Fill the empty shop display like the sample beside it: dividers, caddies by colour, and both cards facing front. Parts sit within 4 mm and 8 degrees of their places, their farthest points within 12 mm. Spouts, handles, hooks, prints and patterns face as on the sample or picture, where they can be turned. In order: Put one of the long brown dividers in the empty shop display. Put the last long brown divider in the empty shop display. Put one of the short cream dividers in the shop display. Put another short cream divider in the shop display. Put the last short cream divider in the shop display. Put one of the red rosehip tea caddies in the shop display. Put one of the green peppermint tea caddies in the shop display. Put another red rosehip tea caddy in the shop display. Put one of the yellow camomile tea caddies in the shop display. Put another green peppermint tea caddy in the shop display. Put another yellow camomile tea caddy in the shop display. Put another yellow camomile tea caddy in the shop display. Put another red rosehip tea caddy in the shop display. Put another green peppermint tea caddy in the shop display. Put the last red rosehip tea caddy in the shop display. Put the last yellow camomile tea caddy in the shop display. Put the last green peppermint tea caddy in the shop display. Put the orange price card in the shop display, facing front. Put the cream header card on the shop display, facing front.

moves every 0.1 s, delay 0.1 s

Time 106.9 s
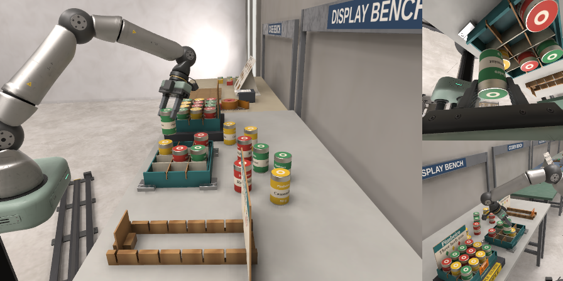C521 R455577492466583455580500440051e399499478

R499501502500501500500
hold
hold
R500506499
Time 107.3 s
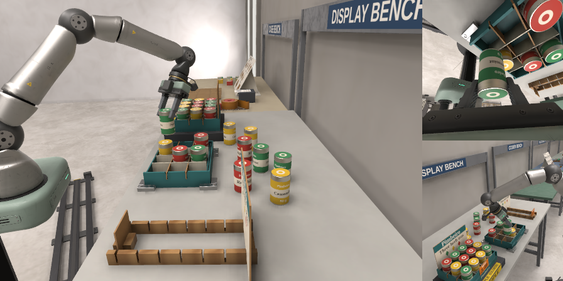C521 R454577493466583456579500438051e399499478

R500513499
R500523499
R500530500
R500531500
